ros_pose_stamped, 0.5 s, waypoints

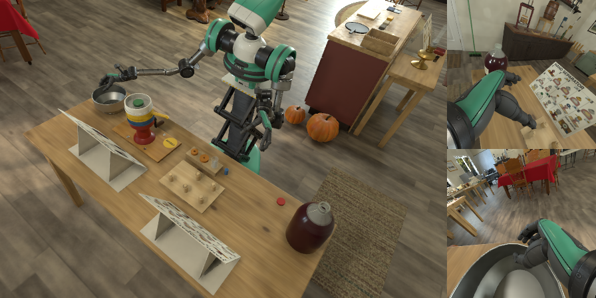R 542 -708 93, 80 -15 -58, -19 -98 0, 32, tips 15 23 124, 21 70 125, 4 70 125, -12 70 122, -28 72 109. L 498 353 340, 79 -14 -59, -17 -99 0, 96, tips 15 12 123, 21 -106 124, 4 -106 125, -13 -107 122, -28 -104 102. Base. Camera 1267 697 1182, -57 -36 -74, -61 79 9
right_pose: {position: {x: 0.5419, y: -0.7080, z: 0.0925}, orientation: {x: 0.886, y: -0.083, z: 0.454, w: 0.044}}
right_gripper: {position: 0.0317}
right_thumb: {thumb_x: 0.0152, thumb_y: 0.0234, thumb_z: 0.1241}
right_index: {index_x: 0.0211, index_y: 0.0700, index_z: 0.1255}
right_middle: {middle_x: 0.0044, middle_y: 0.0701, middle_z: 0.1254}
right_ring: {ring_x: -0.0123, ring_y: 0.0702, ring_z: 0.1220}
right_little: {little_x: -0.0275, little_y: 0.0723, little_z: 0.1095}
left_pose: {position: {x: 0.4984, y: 0.3532, z: 0.3404}, orientation: {x: 0.890, y: -0.075, z: 0.449, w: 0.040}}
left_gripper: {position: 0.0960}
left_thumb: {thumb_x: 0.0151, thumb_y: 0.0120, thumb_z: 0.1231}
left_index: {index_x: 0.0211, index_y: -0.1057, index_z: 0.1242}
left_middle: {middle_x: 0.0040, middle_y: -0.1062, middle_z: 0.1253}
left_ring: {ring_x: -0.0125, ring_y: -0.1069, ring_z: 0.1215}
left_little: {little_x: -0.0281, little_y: -0.1044, little_z: 0.1022}
base: {forward: 0.0000, left: 0.0000, turn_left: 0.000}

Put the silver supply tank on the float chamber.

right_pose: {position: {x: 0.5421, y: -0.7079, z: 0.0772}, orientation: {x: 0.886, y: -0.084, z: 0.454, w: 0.044}}
right_gripper: {position: 0.0285}
right_thumb: {thumb_x: 0.0152, thumb_y: 0.0254, thumb_z: 0.1241}
right_index: {index_x: 0.0211, index_y: 0.0670, index_z: 0.1255}
right_middle: {middle_x: 0.0044, middle_y: 0.0671, middle_z: 0.1254}
right_ring: {ring_x: -0.0123, ring_y: 0.0662, ring_z: 0.1220}
right_little: {little_x: -0.0275, little_y: 0.0693, little_z: 0.1095}
left_pose: {position: {x: 0.4984, y: 0.3533, z: 0.3404}, orientation: {x: 0.889, y: -0.075, z: 0.449, w: 0.040}}
